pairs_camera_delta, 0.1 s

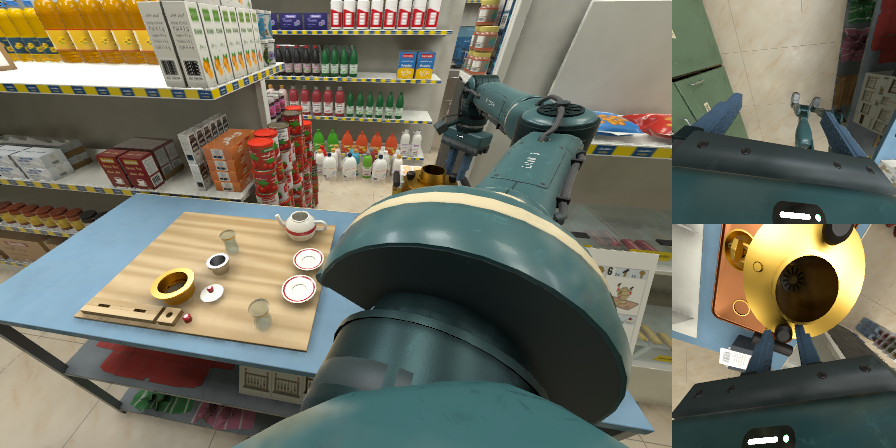R 334 -144 713, 0 78 62, -48 -54 69, 31. L -545 335 -21, 0 79 62, 45 -55 70, 110. Base. Head -63 38. Camera 1383, 0 -79 -62

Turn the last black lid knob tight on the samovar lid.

R: position x=-1 y=+2 z=+2 rotation rx=+0.0 ry=-0.3 rz=-0.5 | L: position x=+0 y=+0 z=+0 | base forward=+0 left=+0 turn_left=+0.0 | head pan=+0.1 tilt=+0.0
